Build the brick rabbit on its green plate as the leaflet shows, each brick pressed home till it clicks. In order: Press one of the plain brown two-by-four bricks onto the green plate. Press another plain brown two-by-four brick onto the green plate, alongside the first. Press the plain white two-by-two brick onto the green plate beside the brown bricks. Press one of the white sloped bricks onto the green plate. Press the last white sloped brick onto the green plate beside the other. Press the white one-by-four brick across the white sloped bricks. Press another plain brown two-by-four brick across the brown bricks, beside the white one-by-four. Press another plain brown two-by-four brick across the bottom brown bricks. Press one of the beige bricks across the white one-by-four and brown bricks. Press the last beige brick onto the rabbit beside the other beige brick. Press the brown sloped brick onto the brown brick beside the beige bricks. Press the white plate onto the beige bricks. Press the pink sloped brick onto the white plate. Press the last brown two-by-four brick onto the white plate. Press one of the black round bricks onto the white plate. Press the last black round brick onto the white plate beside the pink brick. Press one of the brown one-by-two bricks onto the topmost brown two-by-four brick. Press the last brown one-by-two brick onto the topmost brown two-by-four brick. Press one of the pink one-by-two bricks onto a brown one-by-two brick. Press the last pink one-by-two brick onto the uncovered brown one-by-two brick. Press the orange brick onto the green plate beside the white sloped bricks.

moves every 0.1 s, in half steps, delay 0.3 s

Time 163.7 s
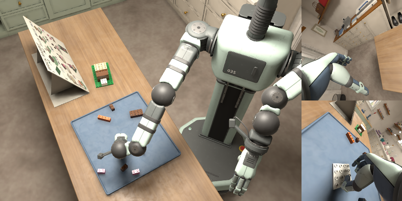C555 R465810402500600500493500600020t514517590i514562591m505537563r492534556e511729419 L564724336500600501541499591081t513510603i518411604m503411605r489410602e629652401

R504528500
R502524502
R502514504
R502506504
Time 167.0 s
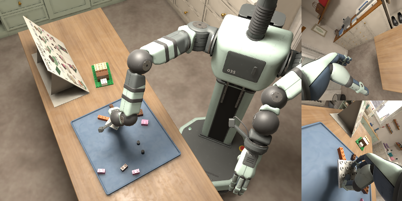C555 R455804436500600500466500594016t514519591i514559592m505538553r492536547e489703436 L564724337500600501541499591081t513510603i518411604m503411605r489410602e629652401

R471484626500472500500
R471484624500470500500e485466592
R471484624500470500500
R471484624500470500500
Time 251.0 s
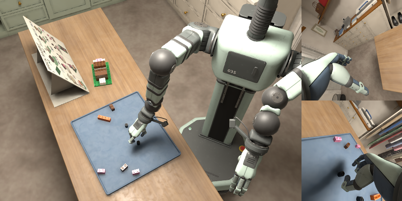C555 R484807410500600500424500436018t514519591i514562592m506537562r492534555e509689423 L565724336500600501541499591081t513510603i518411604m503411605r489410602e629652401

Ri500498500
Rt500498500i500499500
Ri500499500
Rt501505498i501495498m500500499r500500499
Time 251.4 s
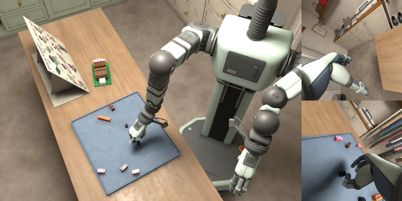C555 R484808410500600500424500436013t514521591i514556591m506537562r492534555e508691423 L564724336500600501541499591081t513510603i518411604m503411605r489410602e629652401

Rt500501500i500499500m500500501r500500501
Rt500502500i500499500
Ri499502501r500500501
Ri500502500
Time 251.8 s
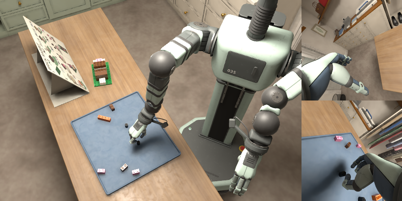C555 R484808410500600500424500436011t514522590i515554591m506537561r492534555e508691423 L564724336500600501541499591081t513510603i518411604m503411605r489410602e629652401

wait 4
R502506502
R500514502
R500524502
R500530502500500498500
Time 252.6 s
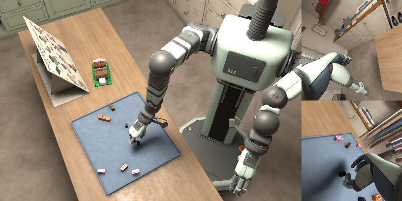C555 R484808410500600500424500436011t514523591i515556591m506537563r492534556e508691423 L564724336500600501541499591081t513510603i518411604m503411605r489410602e629652401

R502528504
R502518504
hold
hold
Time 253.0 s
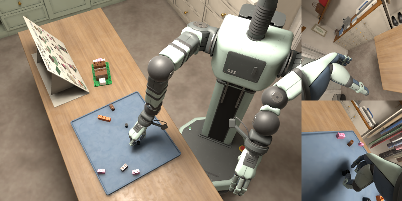C555 R484813410501600500424500436011t514523591i515556591m506537563r492534556e507696422 L564724336500600501541499591081t513510603i518411604m503411605r489410602e629652401

hold
Rt500504500i500497500
Rt500505500i500495500
hold
Ri501495500
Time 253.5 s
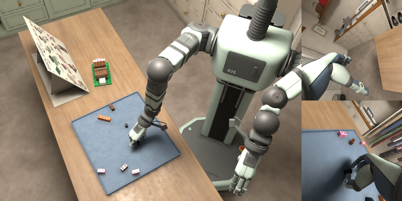C555 R484815411501600500424500436011t514523591i515556591m506537563r492534556e507698421 L564724336500600501541499591081t513510603i518411604m503411605r489410602e629652401

Ri500495500
Rt500497500i500499500
Rt500500499i500498499m500500499r500500499
Rt501502498i501497498m500500497r500500498
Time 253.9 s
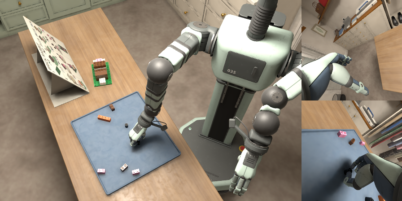C555 R484815411501600500424500436004t514527591i515551591m506537563r492534556e507698421 L564724336500600501541499591081t513510603i518411604m503411605r489410602e629652401

Rr500500497
Rt501504498i501496498m500500497
Rt501505498i501495498m500500497r500500498
Rt501506498i501494498r500500498
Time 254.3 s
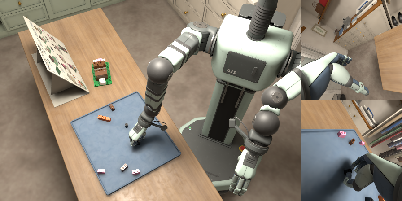C555 R484815411501600500424500436005t514526590i515550591m506537562r492534555e507698421 L564724336500600501541499591081t513510603i518411604m503411605r489410602e629652401

R502500500m500500497r500500498
R502492500t500507497r500500498
R502478502m500500497r500500498
R494462518500498502500r500500498
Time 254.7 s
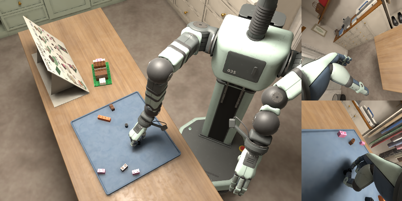C555 R484815411501600500424500436004t515526590i516549591m506537558r492534552e507698421 L564724336500600501541499591081t513510603i518411604m503411605r489410602e629652401

R483454548500496500500
R469456580500494500500i501493496m500501498r500501498
R459460604500492500500
R453466619500492500500
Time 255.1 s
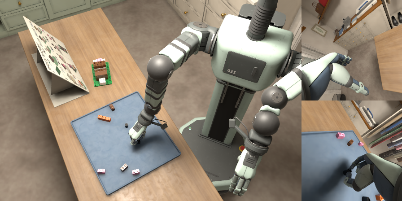C555 R484811412500600500424500435004t514526590i516550592m506537555r492534550e507694423 L564724336500600501541499591081t513510603i518411604m503411605r489410602e629652401

R453472621498492500500
R453476621498492498500r500501499
R455476620500490500500
R455474618500490500500
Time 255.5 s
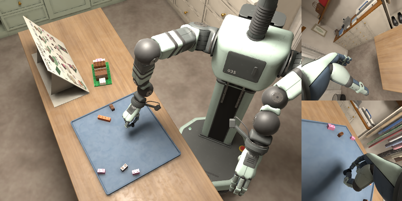C555 R475803432500600501427501432005t514526590i516549592m506538553r492535548e493688437 L564724336500600501541499591081t513510603i518411604m503411605r489410602e629652401

R455476618500490500500
R453476621500492500500
R453478623500492500500
R451478623500492500500
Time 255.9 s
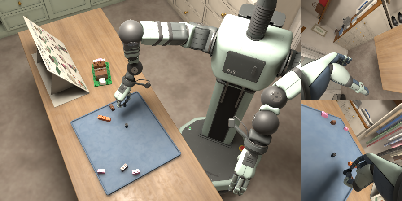C555 R465798457501600500431501427005t514526590i516549592m506538553r492536547e480689461 L564724337501600501541499591081t513510603i518411604m503411605r489410602e629652401

R451478623500490500500e493512592
R453478621498492502500e501506606
R455480620498492502500e509510610
R455484618500492500500e513524602
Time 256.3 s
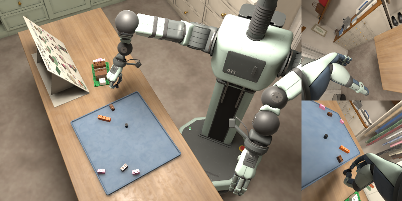C555 R454793482501600500436501423005t514526590i516549592m506538553r492536547e476692477 L564724336500600501541499591081t513510603i518411604m503411605r489410602e629652400

R455488614500492500500e513544590
R459492602500494500500
R467498584500494502500
R477508558500496502500
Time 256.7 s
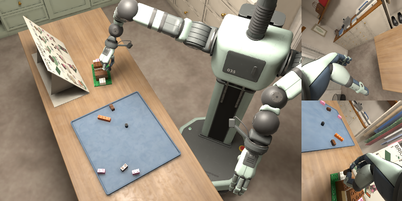C555 R443789507501600499441500419005t514526590i516549592m506538553r492536547e477695499 L564724337500600501541499591081t513510603i518411604m503411605r489410602e629652400

R488516530
R496516510
hold
Rt501506498r500501500
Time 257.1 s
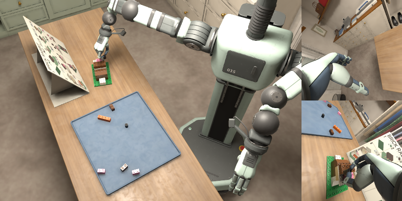C555 R436789525501600499444500417005t514526590i516549592m506538553r492536547e480709513 L564724337501600501541499591081t513510603i518411604m503411605r489410602e629652400

R502498502
hold
hold
hold
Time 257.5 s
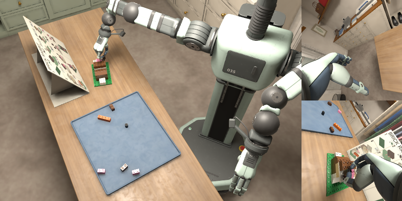C555 R435792526501600499444500417005t514526590i516549592m506538553r492536547e480712515 L564724336500600501541499591081t513510603i518411604m503411605r489410602e629652400

hold
hold
hold
hold
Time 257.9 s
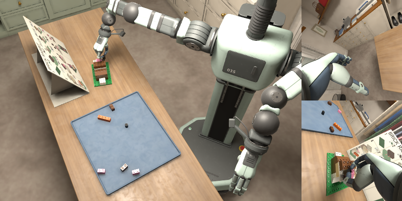C555 R435792526501600499444500417005t515526591i516549591m506538553r492537547e480712515 L564724337500600501541499591081t513510603i518411604m503411605r489410602e629652400

hold
R502500500502498498500
R500504500504496494500
R498508500506496492500
R498510498
R498510496
R500510496502500500500
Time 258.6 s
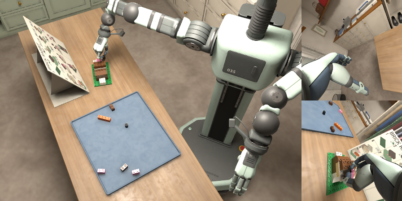C555 R435792526503600501445502416005t515526591i516549591m506538553r492537547e480712515 L564724336500600501541499591081t513510603i518411604m503411605r489410602e629652400

R502508496
R502508498
R500508498
R500506498
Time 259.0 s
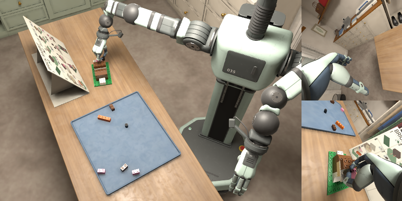C555 R434795526505600503446506416005t515526591i516549591m506538553r492537547e480714515 L564724336501600501541499591081t513510603i518411604m503411605r489410602e629652400

R502502500
hold
hold
Rt501505498i500497498
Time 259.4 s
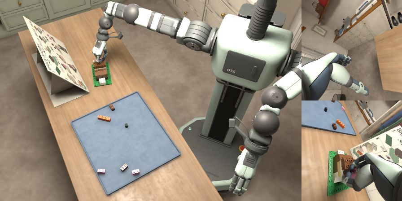C555 R433797525505600504446506416005t515526591i516549591m506538553r492537547e480714515 L564724336500600501541499591081t513510603i518411604m503411605r489410602e629652400

Rt500501500i500499500
Rt500499500i500501500
hold
Rt500498500i500502500
